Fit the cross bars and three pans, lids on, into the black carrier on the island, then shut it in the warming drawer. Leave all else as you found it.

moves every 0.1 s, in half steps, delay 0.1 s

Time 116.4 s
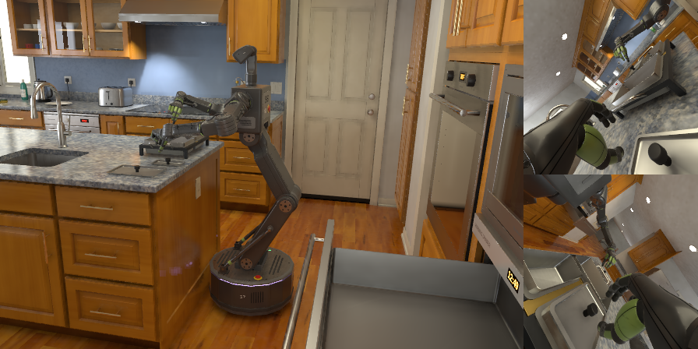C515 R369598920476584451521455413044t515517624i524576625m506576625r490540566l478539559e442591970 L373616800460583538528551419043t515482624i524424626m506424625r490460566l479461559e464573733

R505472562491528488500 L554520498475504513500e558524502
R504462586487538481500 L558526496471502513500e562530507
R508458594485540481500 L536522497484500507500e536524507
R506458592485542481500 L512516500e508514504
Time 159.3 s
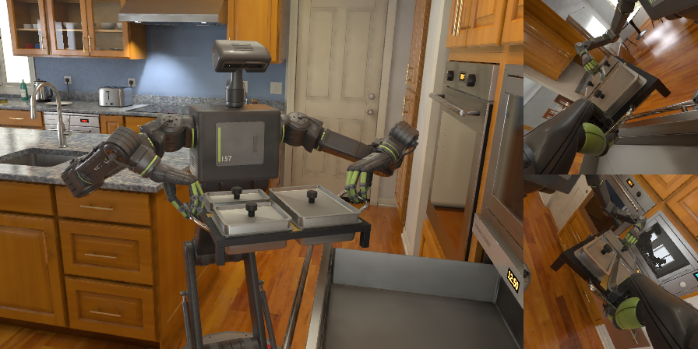C515 R461590498524596488592481536000t515544623i522553625m505555624r487559621l473552609e381581540 L569592535487596475594520529000t516457623i521448625m504447624r487442621l472450609e606582616

B517473539
B520467547
B523462554
B526458560
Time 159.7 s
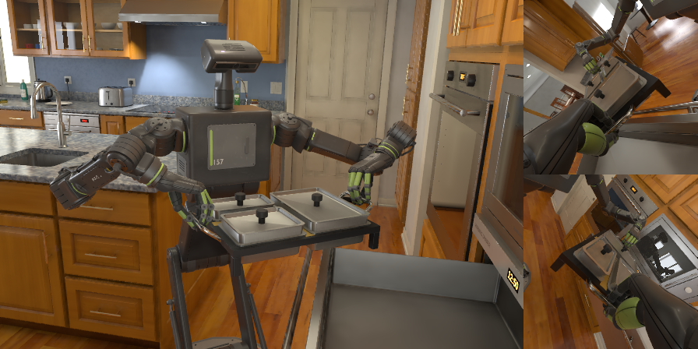C515 R468590484525596492586481547000t515544623i522553625m505554624r487559621l473552609e383581519 L571592534490596474589520540000t516457623i522448625m504447624r488442621l472450609e598582619

B529455565
Rt504531482 B532452571
B534449575
B535446578
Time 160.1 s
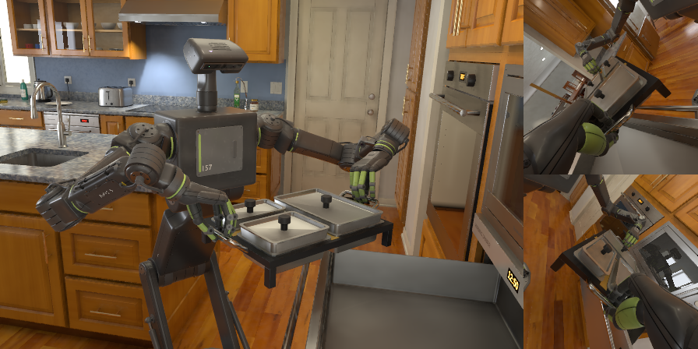C515 R483590466527596497575481564000t515544623i522553625m505554624r487559621l473552609e393581484 L573592536496596473579520558000t516457623i522448625m504447624r488442621l472450609e583582625

B536445580
B537445581
Lt504469483m501510495l501501499 B536445581
B536445580
